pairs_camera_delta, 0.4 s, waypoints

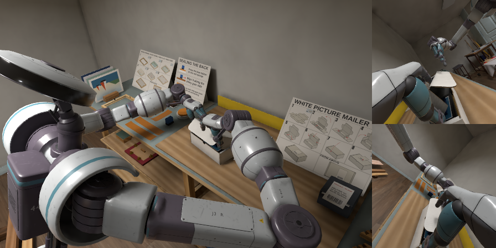R 117 57 1208, 5 60 80, -58 -64 51, 68, tips 21 -3 153, 21 118 154, 9 54 93. L 88 7 1397, 43 90 2, -45 20 87, 64, tips 21 -3 154, 21 -121 154, 9 -54 92. Base. Camera 938, -9 -82 -57

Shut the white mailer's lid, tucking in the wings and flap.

R: position x=-52 y=+21 z=+44 rotation rx=-2.1 ry=+6.1 rz=-6.7 grip=-1 thumb thumb_x=+0 thumb_y=+0 thumb_z=+0 index index_x=+0 index_y=+0 index_z=+0 middle middle_x=+0 middle_y=+0 middle_z=+0 | L: position x=+0 y=+3 z=+4 rotation rx=-0.1 ry=+0.2 rz=-0.1 grip=-3 thumb thumb_x=+0 thumb_y=+1 thumb_z=+0 index index_x=+1 index_y=+6 index_z=+2 middle middle_x=+0 middle_y=+1 middle_z=-7 | base forward=+0 left=+0 turn_left=+0.0
